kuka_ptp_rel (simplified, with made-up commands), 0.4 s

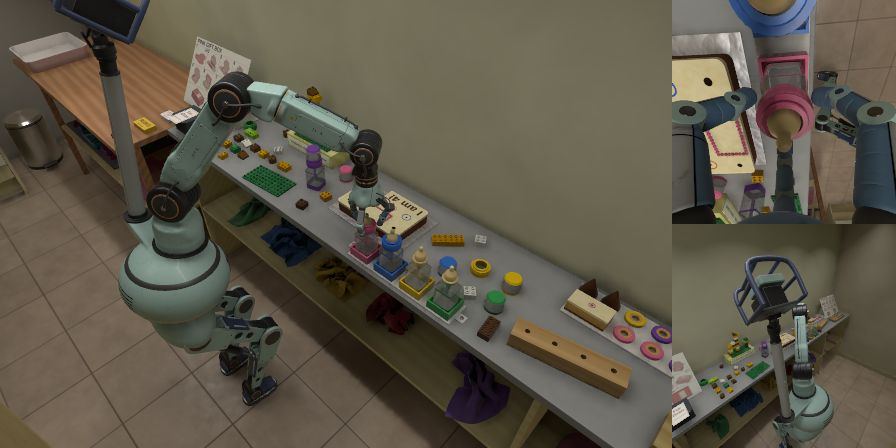R joints 50 25 85 8 64 158, 340 -410 126, 0 -1 -100, -85 52 0, 59, tips 0 -37 146, 32 19 147, -32 20 146. Torso joints 215. Base. Camera -323 -1113 1001, 46 58 -67, 76 -65 -5

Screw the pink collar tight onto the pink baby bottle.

PTP_REL {A1 0.08, A2 0.04, A3 -0.06, A4 0.23, A5 0.09, A6 -41.29}
GRIP(63.6)
SET_middle({middle_x 0.9, middle_y -1.1, middle_z 1.0})
